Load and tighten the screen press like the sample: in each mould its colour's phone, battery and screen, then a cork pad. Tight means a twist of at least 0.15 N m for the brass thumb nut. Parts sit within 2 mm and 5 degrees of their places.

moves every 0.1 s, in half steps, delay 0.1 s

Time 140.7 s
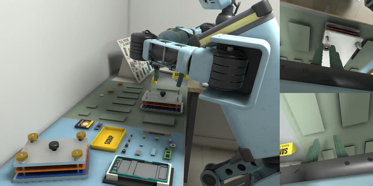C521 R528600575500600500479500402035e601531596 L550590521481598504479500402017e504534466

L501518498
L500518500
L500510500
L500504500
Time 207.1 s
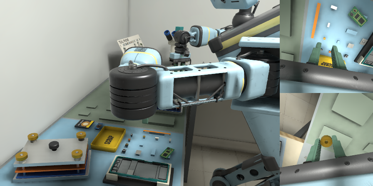C521 R559592569500600500414500449029e633533589 L508596436500600500486500401027e498541360

R486492415500416500500e450490498
R488492416500416500500e446490497
R488490416500416500500e441488493
R486490415498416499500e435490491
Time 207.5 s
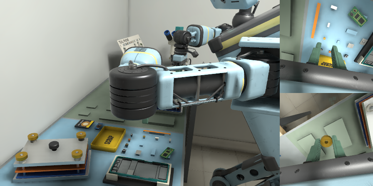C521 R556590551500600500463500407029e623531589 L508596436500600500486500401027e498541360

R486492415499416497500e428488487
R487492418500416500500e428490483
R487492418500418500500e428490481
R490494429500430500500e435492479
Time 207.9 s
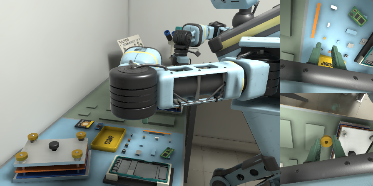C521 R553588532500600500526500404029e607529586 L508596436500600500486500401027e498541360

R490494446500448500500e451490482
R495496469498468499500
R498498487498484499500
R499498496
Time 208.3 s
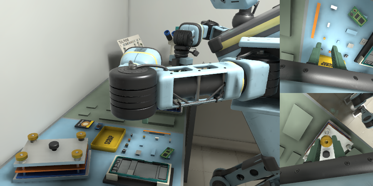C521 R551587520500600500563500422029e596527582 L508596436500600500486500401027e498541360

hold
R500500500
hold
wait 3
R505516504
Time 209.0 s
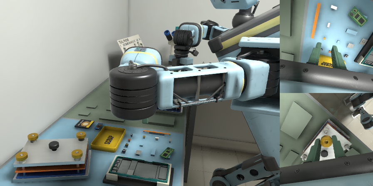C521 R551587519500600500565500424029e596527582 L508596436500600500486500401027e498541360

R508530507
R506530506
R503522503
R502518501
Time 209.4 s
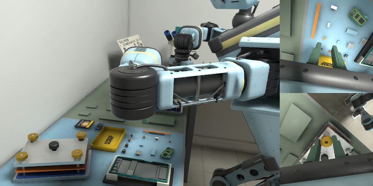C521 R552591520500600500565500424029e597530583 L508596436500600500486500401027e498541360

R500516500
R500510500
hold
hold
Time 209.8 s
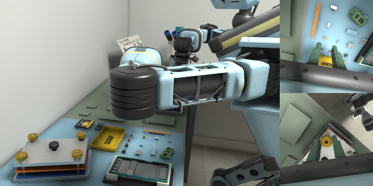C521 R553594520500600500565500424029e597532583 L508596436500600500486500401027e498541360

R498486499
R499470497
R494462494
R490464491e490472491
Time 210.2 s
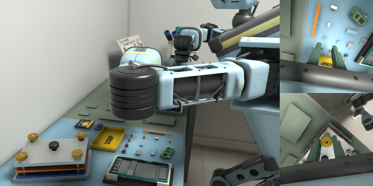C521 R552591520500600500565500424029e597530583 L508596436500600500486500401027e498541360

R494478494e495478496
Re498498499
hold
hold
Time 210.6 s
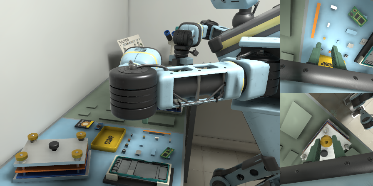C521 R551586519500600500565500424029e595527582 L508596436500600500486500401027e498541360

hold
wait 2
R505516504
R510530508
R508530507
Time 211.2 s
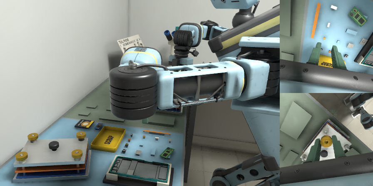C521 R551588519500600500565500424029e596528582 L508596436500600500486500401027e498541360

R503522503
R500518500
R500516500
R500510500
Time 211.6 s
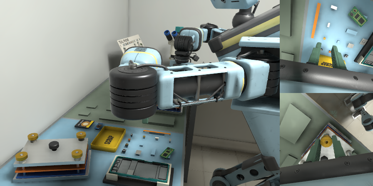C521 R553593520500600500565500424029e597531583 L508596436500600500486500401027e498541360

hold
R500502500502500501500
hold
R500500500500500500500
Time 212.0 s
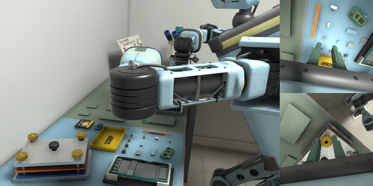C521 R553595520500600500565500424029e596532583 L508596436500600500486500401027e498541360

R500500500
R500510500
R500518500500508500490
R500512500500544500500e498500499
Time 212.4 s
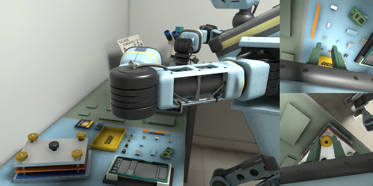C521 R553596520500600500564500423029e596532583 L508596436500600500486500401027e498541360

R500504500500584500500e500496500
R500500500500604500500
R500500500500608500500
R500500500502608501500e496498499
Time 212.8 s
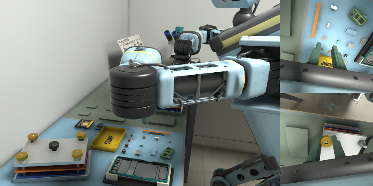C521 R553597520500600500507500400028e596533583 L508596436500600500486500401027e498540360

R500500500502608501500
R500500500500608500500
R500500500500606500500e500498500
R498500499502606501500
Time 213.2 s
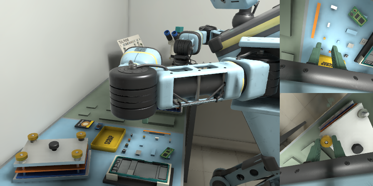C521 R552597520500600500432500427028e596534583 L508596436500600500486500401027e498541360

R498500499502608501500
R498500499499608502500e499500497
R498500499499606502500
R498500499502606501500
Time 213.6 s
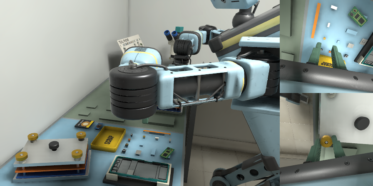C521 R552597520500600500400500499028e596533582 L508596436500600500486500401027e498541360

R497500501502608501500e498500499
R497500501499608502500
R497500501501608503500
R497500501501608503500e500500500
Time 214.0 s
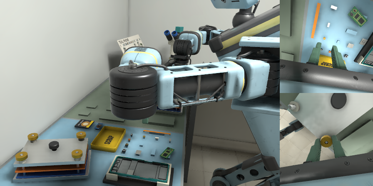C521 R552597520501600500431501572028e596534582 L508596436500600500486500401027e498540360

R497500501501606503500
R497500501501606503500
R499500502502608501500e500498500
R499500502502608501500
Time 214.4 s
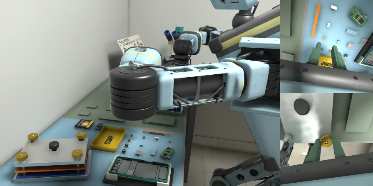C521 R552597520500600500515500599028e596534583 L508595436500600500486500401027e498541360

R499500502502608501500
R499500502500608500500e502502501
R499500502500606500500
R499500502502606501500e501496503
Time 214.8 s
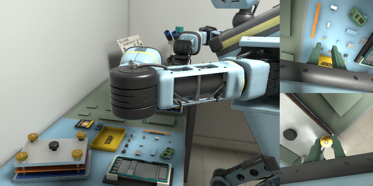C521 R552597520500600500576500565028e596535583 L508596436500600500486500401027e498540360

R501500503502608501500
R501500503502608501500
R501500503502600501500e500500500
R499500502500562500500
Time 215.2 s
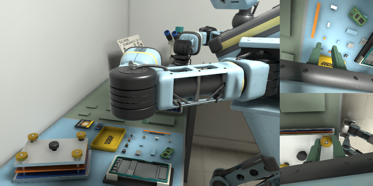C521 R552598520500600500600500490028e596535583 L508596436500600500486500401027e498541360

R499500502500522500500
hold
hold
R499500502500500500510
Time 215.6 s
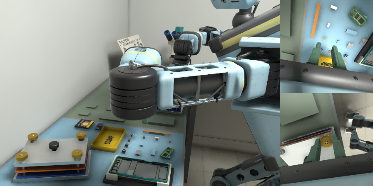C521 R552598520500600500596500472028e596535583 L508596436500600500486500401027e498541360

hold
hold
hold
R502500501500492500500
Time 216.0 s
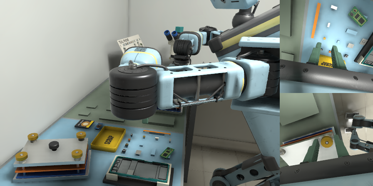C521 R552598520500600500596500471038e597535583 L508596436500600500486500401027e498541360

R502500501500452500500
R500502500500412500500e497496497
R499502497500394500500
R501500498500390500500
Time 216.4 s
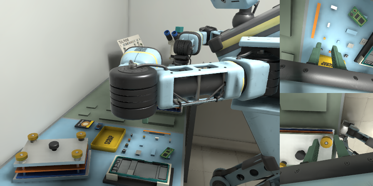C521 R552598520500600500599500516038e597535583 L508596436500600500486500401027e498540360

R500500500500390500500e500494500
R500500500500390500500
R500498500500390500500
R500500500500392500500
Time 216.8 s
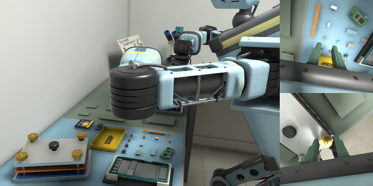C521 R552598520500600500554500584038e596534583 L508596436500600500486500401027e498541360

R500500500500392500500e500496500
R500500500501390498500
R500500500501390498500
R500500500498390499500e502494501
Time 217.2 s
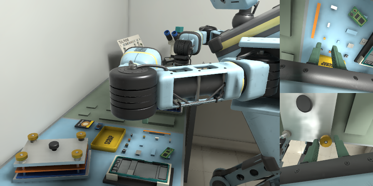C521 R552598520500600500465500594038e596534583 L508596436500600500486500401027e498541360

R500500500498390499500
R500500500500390500500
R500500500500392500500
R500500500500392500500e499496497
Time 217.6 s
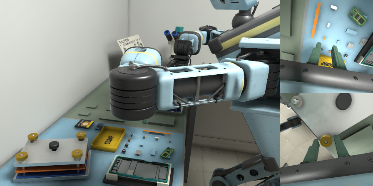C521 R552598520500600500411500546038e596534583 L508596436500600500486500401027e498541360

R500500500500390500500
R500500500500390500500
R500502500501390498500e499498502
R500500500501390498500
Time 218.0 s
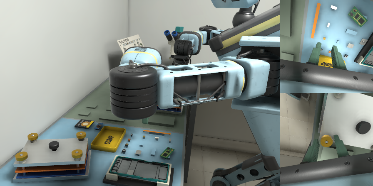C521 R552598520500600500406500466038e596534583 L508596436500600500486500401027e498540360

R501498498501390498500e499496502
R500498500500392500500
R500500500500392500500e499496497
R500502500500390500500
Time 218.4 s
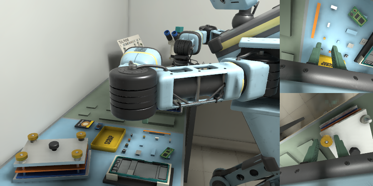C521 R552598520500600500462500408038e596533583 L508596436500600500486500401027e498541360

R498500499500390500500
R500500500501398498500e498498499
R500500500501436498500
hold
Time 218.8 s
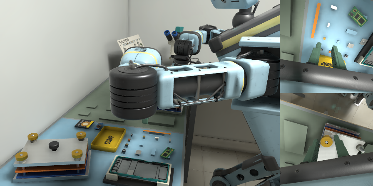C521 R552598520500600500539500408038e596533582 L508596436500600500486500401027e498541360

hold
R500500500500500500481
hold
hold
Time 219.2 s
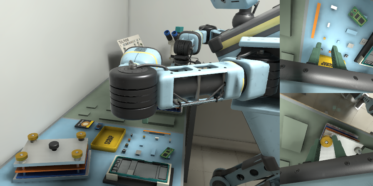C521 R552598520500600500541500409029e596533582 L508596436500600500486500401027e498541360

hold
R500500500500508500500
R500500500500546500500
R500500500500588500500e500498500
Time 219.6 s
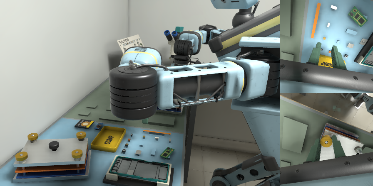C521 R552598520500600500534500406029e596533582 L508596436500600500486500401027e498541360

R500500500499606502500
R500500500499610502500
R500500500500610500500e500500500
R500500500500610500500
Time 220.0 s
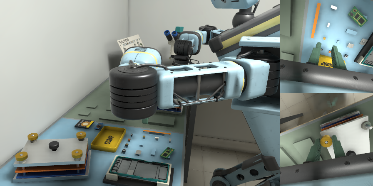C521 R552598520500600500457500410029e596533583 L508596436500600500486500401027e498540360

R500500500500610500500
R500500500500610500500e500502500
R500500500500610500500
R500500500502610501500e498498499
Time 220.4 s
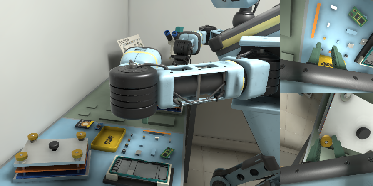C521 R552598520500600500404500471029e596534583 L508596436500600500486500401027e498540360

R500500500502610501500
R500500500499610502500
R500500500499610502500e502498501
R500500500502610501500
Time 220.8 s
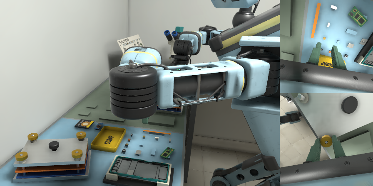C521 R552598520500600499414501552029e596534583 L508596436500600500486500401027e498540360

R500500500502610501500
R500500500502610501500
R500500500501610503500e499498497
R500500500501610503500
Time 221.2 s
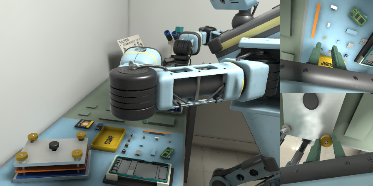C521 R552598520500600500481500598029e596535583 L508596436500600500486500401027e498541360

R500500500500610500500
R500500500500610500500e501500503
R500500500500608500500
R500500500500610500500
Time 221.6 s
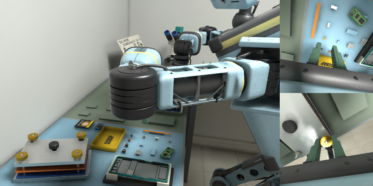C521 R552598520500600500560500580029e596535583 L508596436500600500486500401027e498541360

R500500500500610500500e500500500
R500500500500610500500
R500500500500610500500
R500500500500602500500e500498500
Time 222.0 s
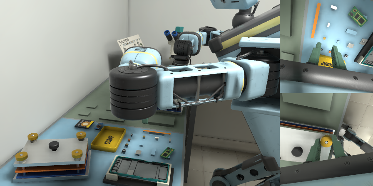C521 R552598520500600500600500510029e596535583 L508596436500600500486500401027e498541360

R500500500502564501500
R500500500502524501500
hold
hold
